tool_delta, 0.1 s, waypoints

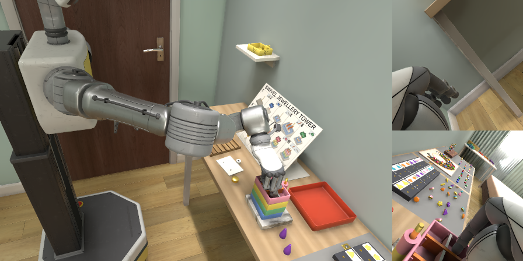R 273 614 558, 5 99 -16, 29 -17 -94, 4, tips 16 37 134, 17 66 136, 7 47 74, -11 45 66. L -349 882 1205, 11 99 9, -95 13 -28, 104, tips 9 10 133, 25 -112 135, 7 -113 135, -11 -113 131. Base. Camera 1550, 4 58 81, 100 -6 0

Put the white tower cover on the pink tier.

R500503480500500501501t500499500i500499500m499500505r500499504 L500500501500500500500 B500500500
